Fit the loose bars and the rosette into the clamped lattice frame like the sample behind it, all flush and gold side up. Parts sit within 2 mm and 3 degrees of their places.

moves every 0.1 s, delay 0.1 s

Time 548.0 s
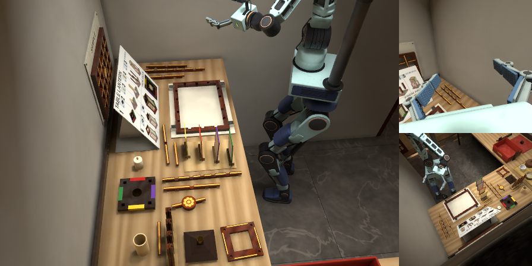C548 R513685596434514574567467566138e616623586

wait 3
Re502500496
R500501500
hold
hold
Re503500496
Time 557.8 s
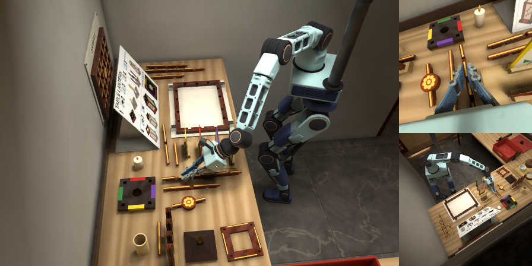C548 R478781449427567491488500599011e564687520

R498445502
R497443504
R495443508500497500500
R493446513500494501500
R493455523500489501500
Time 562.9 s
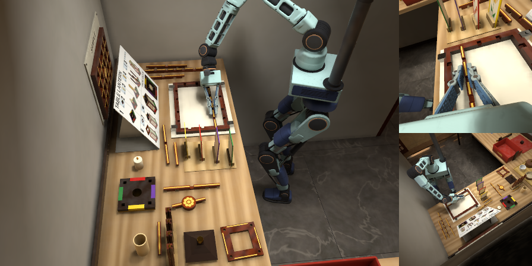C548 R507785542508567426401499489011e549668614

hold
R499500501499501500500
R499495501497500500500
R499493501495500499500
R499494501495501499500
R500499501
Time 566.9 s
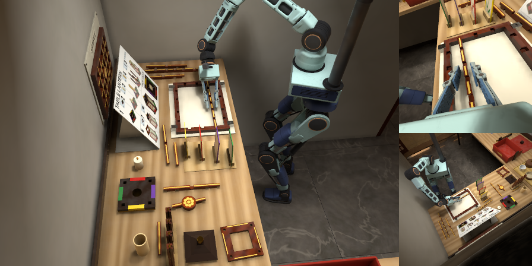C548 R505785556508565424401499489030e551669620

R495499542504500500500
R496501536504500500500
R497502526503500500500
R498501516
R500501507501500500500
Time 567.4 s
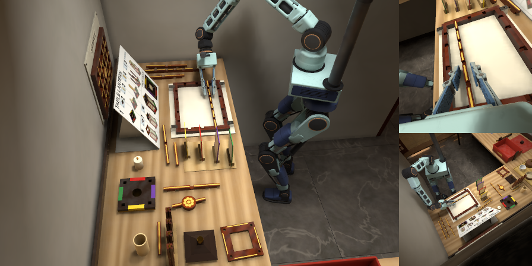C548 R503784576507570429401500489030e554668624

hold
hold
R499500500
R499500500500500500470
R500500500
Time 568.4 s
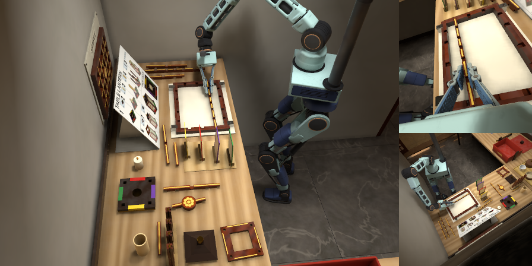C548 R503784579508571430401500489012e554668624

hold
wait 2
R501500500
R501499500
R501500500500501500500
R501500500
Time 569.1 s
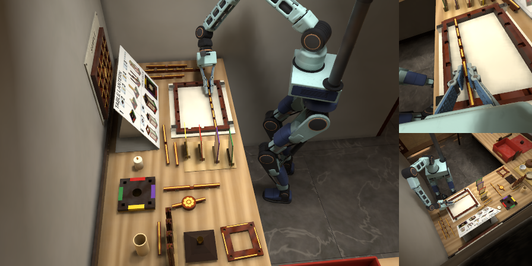C548 R503784579508571430401500489011e554668624

R501501500
R501502500499501500500
R500504500498501500500
R500505500498500500500
R500507500498500500500
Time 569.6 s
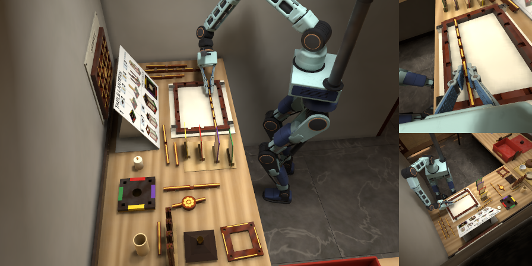C548 R503784579507570429400499490011e554669625

R500509500498501499500
R500510500499501499500
hold
R500508500
R500507500503501499500
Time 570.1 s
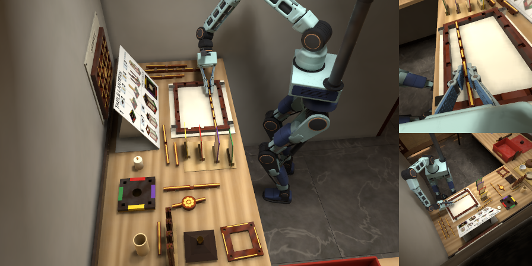C548 R503785579507567426401499489011e554671627

hold
hold
R501506500505501500500
R502506500507502500500
R502505500506502500500
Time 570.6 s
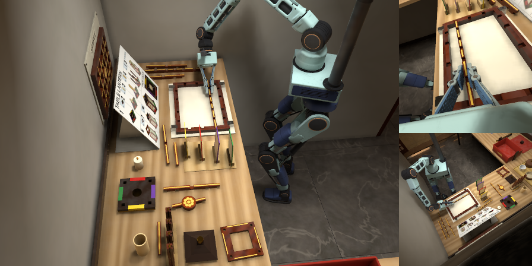C548 R503785579507567426401499490011e554670626

R502503500504501499500
R502503500503501499500
hold
hold
R500502500
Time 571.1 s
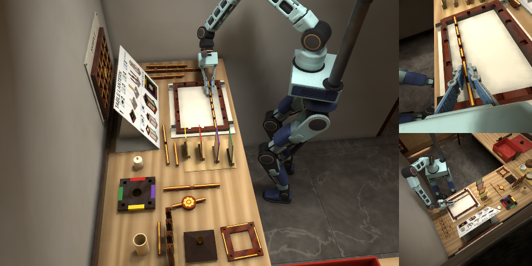C548 R504785579506572431400500491011e555667624

R500503501500501500500
R499504501499501500500
R499504500498500500500
R499504500
hold
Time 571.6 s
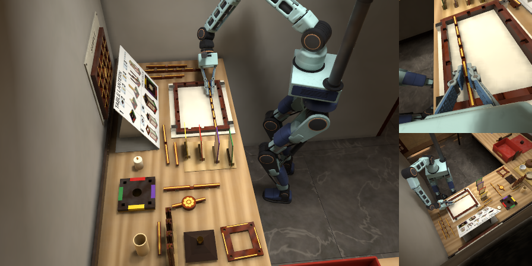C548 R504786579506571430400500491011e554669625

hold
R499503500
R499502500501501500500
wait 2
R499501500501501500519
R499500500
hold
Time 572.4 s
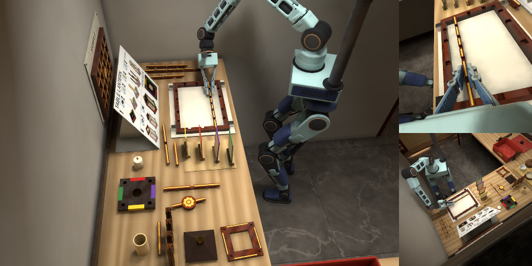C548 R504786579506571429400500491016e554669625

R500500500
hold
hold
hold
hold
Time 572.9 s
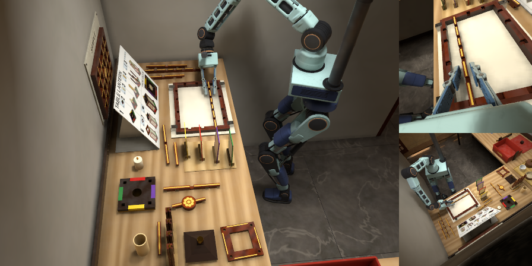C548 R504786579506571430400500492030e555668625

R500493500500500500493
R499483500500501500500
R496469503500507500500
R493460506500514499500
R487460513500521499500
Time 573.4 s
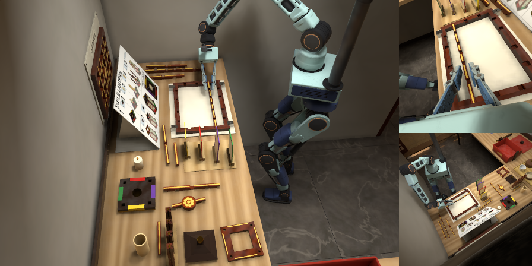C548 R503776580500571430400500500023e558662624

R481467517500525500500
R478475521500527500500
R477481522499528500500
R477487523499528500500
R476490525499529500500
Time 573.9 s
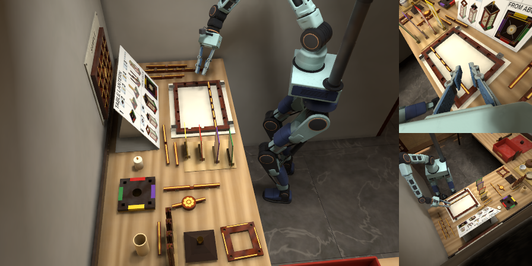C548 R492761590466571438412500547023e572648622

R476494525499529501500
R476497526499529501500
R477501527499527502500
R477503528500526502500e505504512
R478506527500524502500e501507512
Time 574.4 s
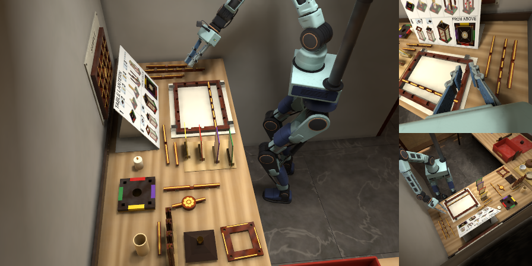C548 R480758603439568459445500583023e578644623

R479508527499522502500
R478511527500520502500
R477513529500519502500
R476519531501517502500
R476524532501514502500
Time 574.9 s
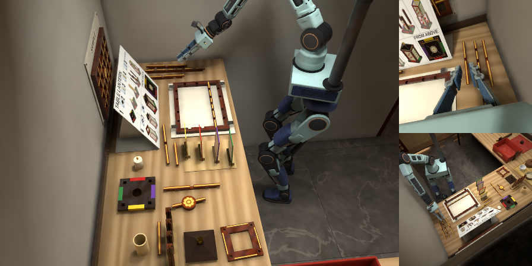C548 R467764620425565488485501599023e573648623

R481527524501508501500
R488527515
R494520507
R498512503
R500505501
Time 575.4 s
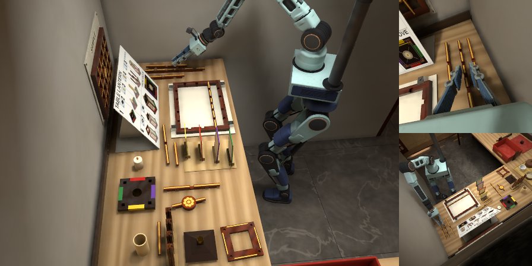C548 R460777629424565496494500600023e561659622

hold
hold
hold
R500503495
R500506490500499501500
R500507492
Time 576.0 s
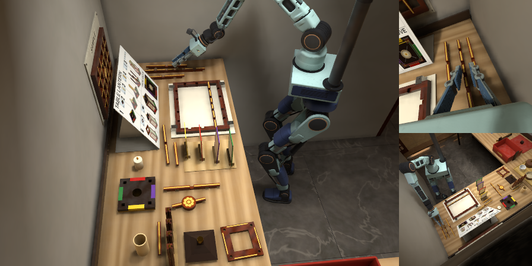C548 R460778629424565496495500600023e559660622

R500506497500499500500
R500506499
R500507500
R500509500
R500510500
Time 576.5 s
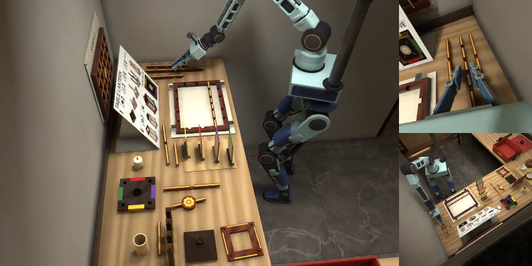C548 R460782626424564495493500600023e557662621

R500509500
R500507500
R500504501
R500502501
hold
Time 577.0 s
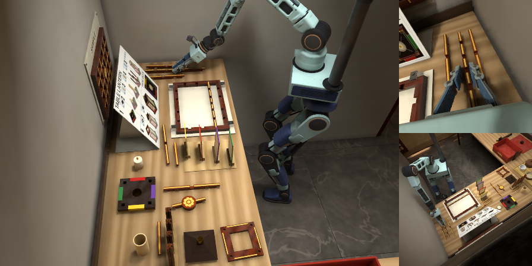C548 R460787626423564495493500600023e555665621

hold
R500500499500500500477
hold
hold
hold
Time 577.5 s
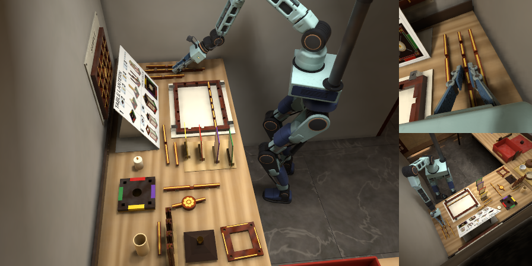C548 R460787626423564495493500600012e555665621

hold
hold
hold
hold
R500491500
R501481500
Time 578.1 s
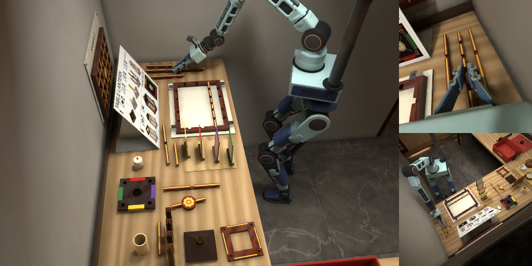C548 R460787626423564495493500600011e555665621

R506468495
R511461488500499500500e525468494
R518461477500493500500e531469501
R524465468499486501500e534474508
R524473465499481501500e531483516
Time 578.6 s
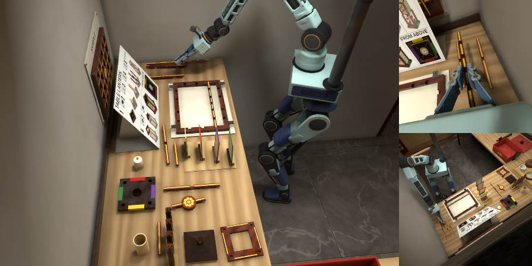C548 R467768619424564490486499599011e565652619

R521480464499477501500e526492521
R516486465498475501500
R512489465498474501500
R507494465499474501500
R504497462499472500500
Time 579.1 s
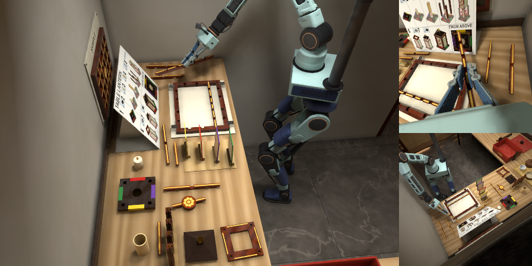C548 R476759602432563462450499587011e577647627

R500500462499471500500
R498503463500471500500
R496507463500471500500
R496509463500471500500
R498511463500472500500
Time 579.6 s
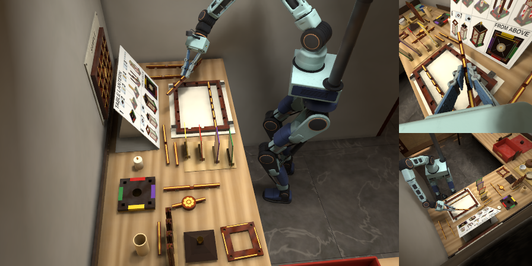C548 R475760579467563430410500543011e564655623

R500514462500473501500
R502520461500475501500
R503525465500477501500
R503528474500484501500
R502528485500491500500
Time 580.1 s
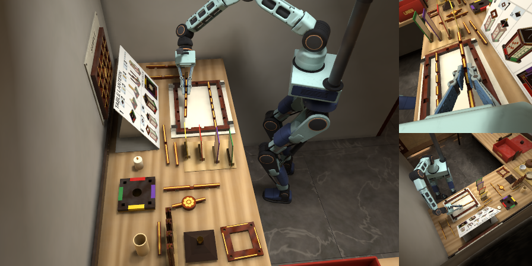C548 R475770560501564423400500499011e546674615

R502522494
R500514499
R500506501
hold
hold
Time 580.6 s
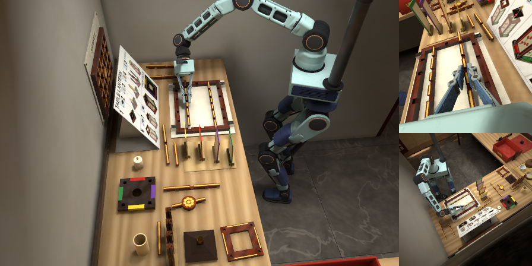C548 R476780556507564423400500491011e541683612

hold
R500501500501499502500
R501502500502499503500
R501502500
R500504500
R499507500
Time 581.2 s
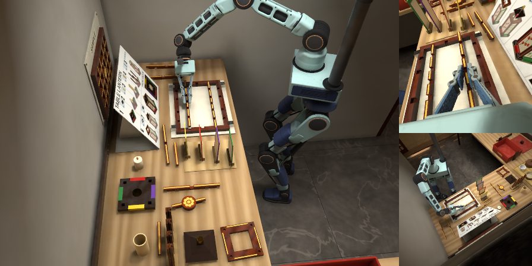C548 R476780556506565424401498490011e542682612

R500508500
R500508500
R500507500
R500504499
R500502499
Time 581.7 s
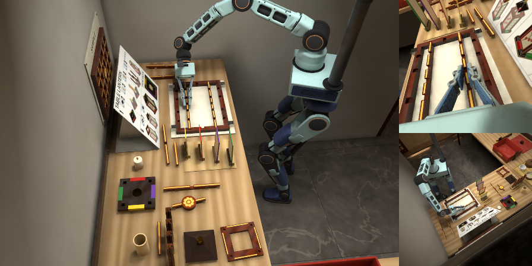C548 R476784556506565424401498490011e541685612

R500501501
R500502503
R500503502
R499505501
R499505501
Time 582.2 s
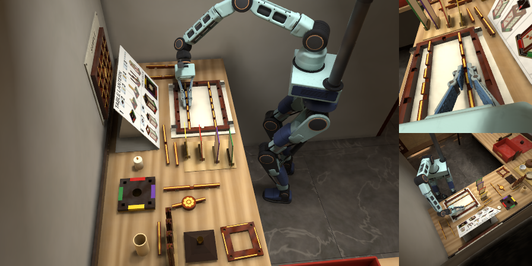C548 R476785556506565424401498490011e540686612

R500505500
R500503500
R500502500
hold
R500501501
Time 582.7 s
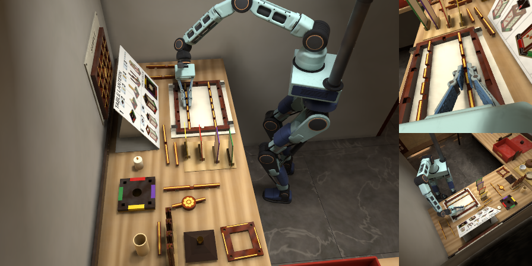C548 R476786556506564424401498490011e540686613

hold
hold
R500501500501500500519
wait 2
R500500500
hold
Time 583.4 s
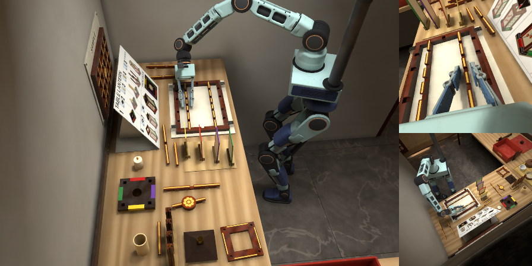C548 R476786556506565424401498490031e540686612

hold
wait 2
R500492500
R499483501500501500500
R497470505500507500500
R496461511500513499500
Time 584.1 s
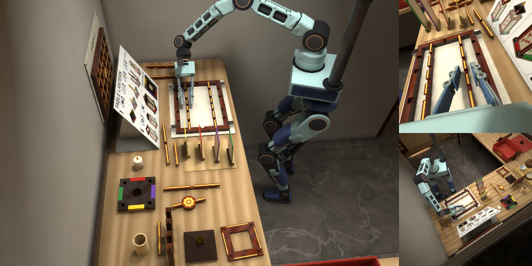C548 R476782557506565424400498491031e541683612

R492459521499519499500
R489466529499524500500
R488473532499526500500
R488476532499527499500
R486480531499528499500
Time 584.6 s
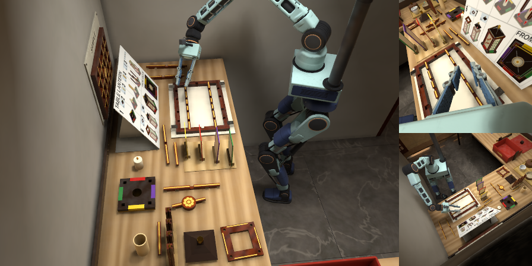C548 R471762571473564428406498534031e555663619

R485484531500528500500
R485487530500528500500
R484490530500529500500
R481495532500528499500
R479500532500527499500
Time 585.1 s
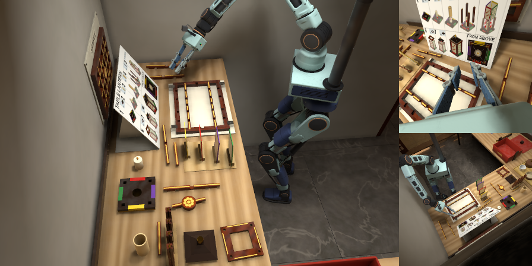C548 R463754586442563448433499574031e568651621

R479504530500524500500
R481507528501521500500
R481512527501519499500
R480518526500518499500
R480526526500517500500
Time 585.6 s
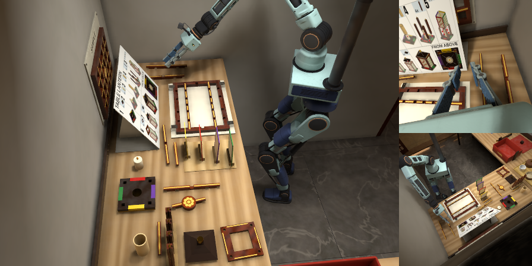C548 R452758604426564480474500597031e567652622

R483532523501514500500
R488532516501508500500
R493530508
R497522503501501501500
R499513501
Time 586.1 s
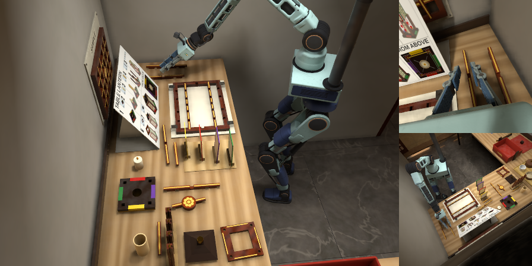C548 R446775612424565492490500599031e553660611

R500506500
hold
hold
hold
hold
R499507499
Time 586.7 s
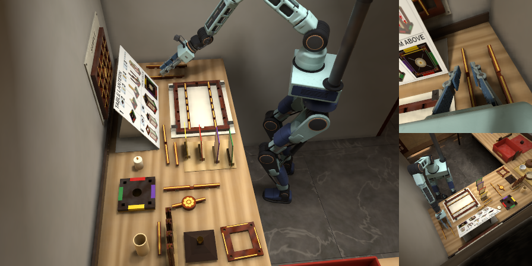C548 R446777612424564493490500599031e551663609

R499514499
R499517499
R500515500
R500513500
R500510500
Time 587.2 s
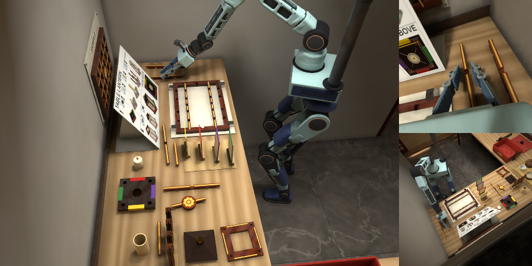C548 R445784612424564492490500599031e548667608

R500506500
R500503500
R500501500
hold
R501500500500500500470
hold
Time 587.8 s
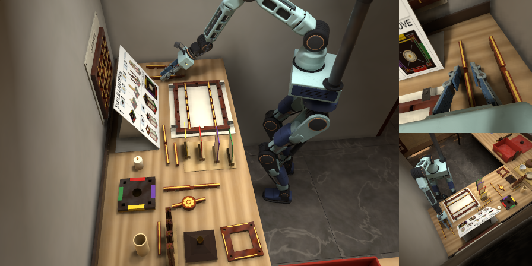C548 R445787612424564492490500599031e546669608

R500500500
hold
hold
hold
hold
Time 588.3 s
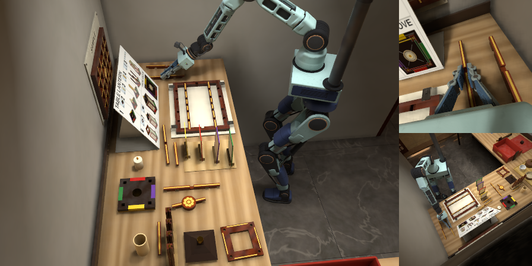C548 R445787612424564492490500599011e546669608

hold
R500493500
R500484500
R504472499
R511463497
R524462491
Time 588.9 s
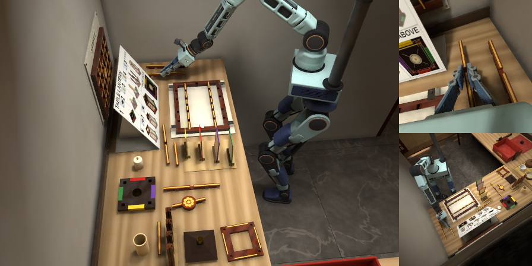C548 R446782612424564493490500599011e550664608

R536466486499500501500
R541475479
R542483471500500501500
R539493463e517479472
R535500458e512486467
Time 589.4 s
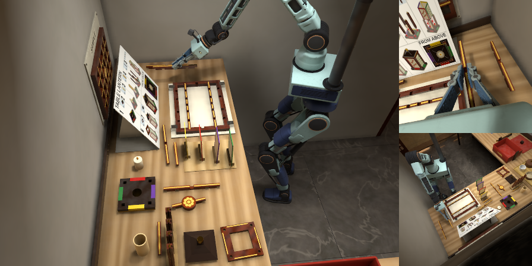C548 R465764602423563492490500600011e564646598

R531505460501500499500e508491459
R528506463501500498500e506495454
R524507468e505499448
R522508471e506505441
R521510474e507511435
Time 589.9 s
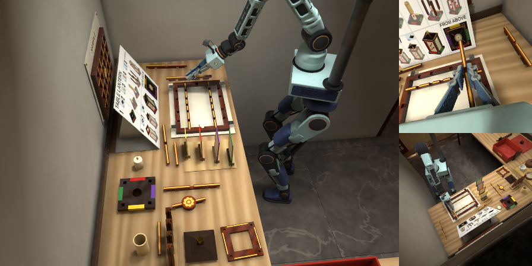C548 R482766581423564492490500600011e568641575

R520513475e509520427
R518516477501500500500e510529424
R513519483e508537431
R507519489e505539445
R503516496e501531465
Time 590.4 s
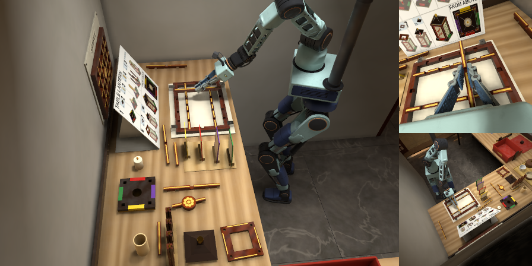C548 R492774568424564492490500600011e572654538

R501510499e499519482
Re499509492
R500502500
hold
R500500500
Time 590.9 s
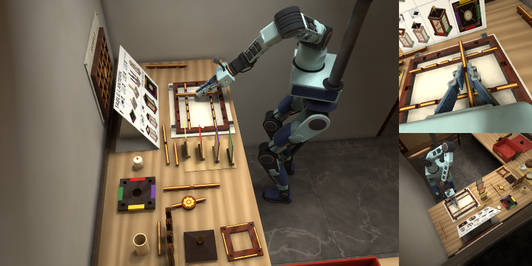C548 R493779567424564492490500600011e572663528

R500500499
R500501498
R499503497499499500500
R499504497
R499505499e499507495
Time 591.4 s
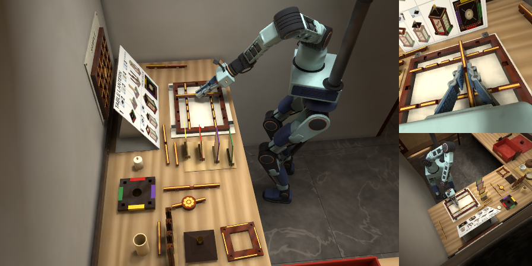C548 R492779566424564492490501599011e572664528

R500507500e500515489
R500508500e500519486
R500507500e501518487
R500506500e502515489
R499504500
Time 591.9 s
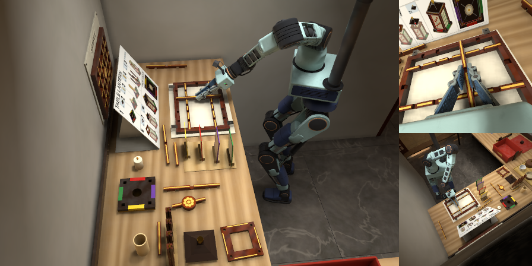C548 R492783565424564491489501599011e572671522

R499503500
R501502501e501507495
R502502501e504510491
R501504500e503512491
R500505500e502513492
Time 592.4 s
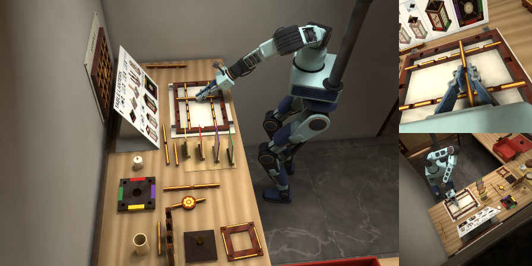C548 R492785565424564491489501599011e573676519

R500504500e501510494
R500503500e501507496
R500502500e501503498
R500500500
hold
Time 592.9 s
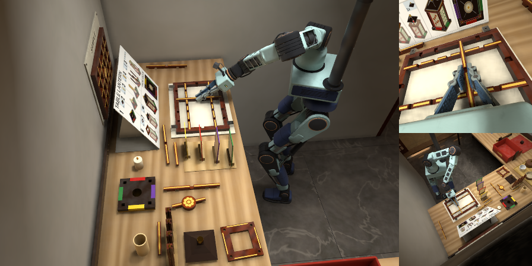C548 R492785565424564491489501599011e574680516

hold
R500500500500500500519
hold
hold
hold
